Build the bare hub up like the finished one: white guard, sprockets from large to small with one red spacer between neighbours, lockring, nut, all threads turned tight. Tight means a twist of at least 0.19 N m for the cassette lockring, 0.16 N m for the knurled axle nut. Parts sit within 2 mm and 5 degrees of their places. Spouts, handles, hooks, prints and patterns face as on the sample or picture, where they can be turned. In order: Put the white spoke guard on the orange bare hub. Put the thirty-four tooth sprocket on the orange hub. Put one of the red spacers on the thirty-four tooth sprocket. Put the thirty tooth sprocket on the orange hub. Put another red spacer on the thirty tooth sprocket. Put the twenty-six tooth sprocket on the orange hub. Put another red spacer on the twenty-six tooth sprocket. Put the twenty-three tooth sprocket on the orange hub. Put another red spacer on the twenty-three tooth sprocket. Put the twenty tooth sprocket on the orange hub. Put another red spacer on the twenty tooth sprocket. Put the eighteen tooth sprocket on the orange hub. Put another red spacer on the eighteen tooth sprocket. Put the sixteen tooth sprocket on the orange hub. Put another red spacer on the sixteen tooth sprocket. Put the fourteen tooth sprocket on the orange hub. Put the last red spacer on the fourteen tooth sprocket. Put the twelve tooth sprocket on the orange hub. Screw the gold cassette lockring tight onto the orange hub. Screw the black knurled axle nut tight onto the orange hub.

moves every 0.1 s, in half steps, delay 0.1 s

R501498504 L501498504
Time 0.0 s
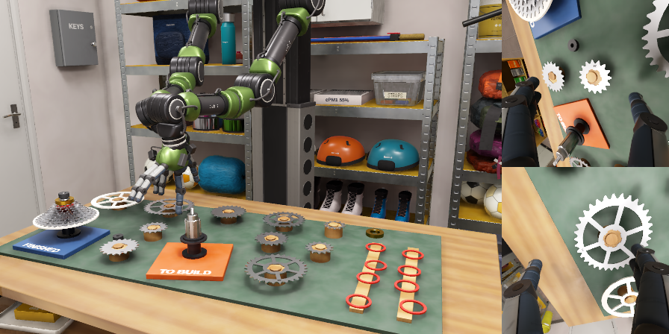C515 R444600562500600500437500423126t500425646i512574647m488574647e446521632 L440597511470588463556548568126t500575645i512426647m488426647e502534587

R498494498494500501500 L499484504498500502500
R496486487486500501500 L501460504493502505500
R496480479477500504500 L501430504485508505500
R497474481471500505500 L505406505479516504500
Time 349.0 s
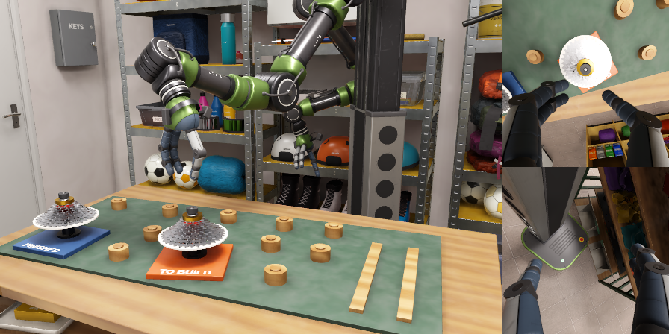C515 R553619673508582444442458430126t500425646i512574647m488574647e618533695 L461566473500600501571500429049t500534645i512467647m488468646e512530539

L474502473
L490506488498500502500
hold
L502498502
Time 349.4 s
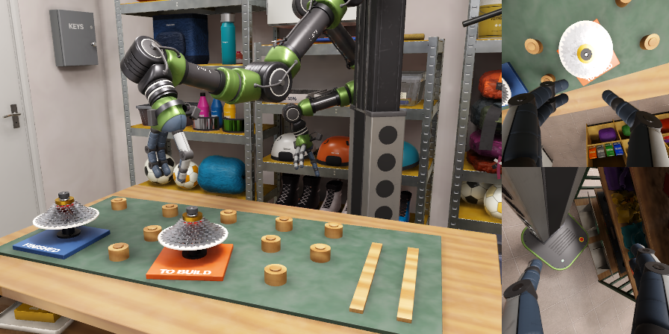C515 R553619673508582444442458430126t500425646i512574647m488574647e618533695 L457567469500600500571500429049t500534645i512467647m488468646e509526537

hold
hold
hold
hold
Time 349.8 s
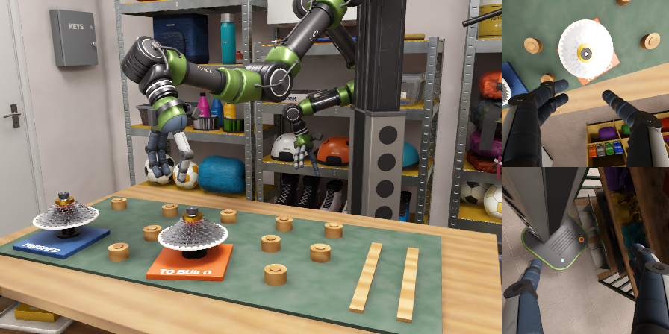C515 R553619673508582444442458430126t500425646i512574647m488574647e618533695 L457567469500600500571500429049t500534645i512467647m488468646e509526537

hold
hold
hold
hold
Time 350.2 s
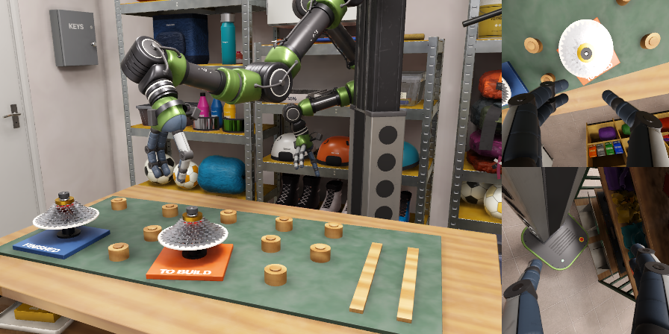C515 R553619673508582444442458430126t500425646i512574647m488574647e618533695 L457566469500600500571500429049t500534645i512467647m488468646e509526537

hold
hold
hold
hold
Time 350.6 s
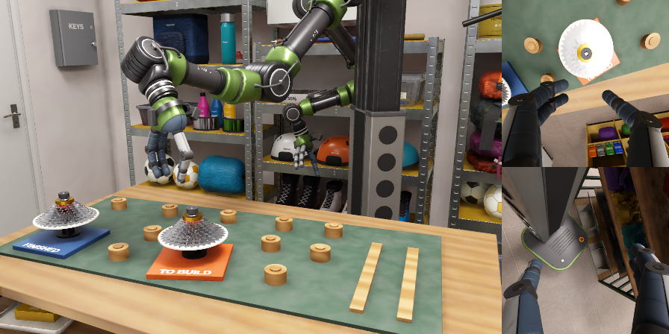C515 R553619673508582444442458430126t500425646i512574647m488574647e618533695 L457567469500600500571500429049t500534645i512467647m488468646e509526537

done
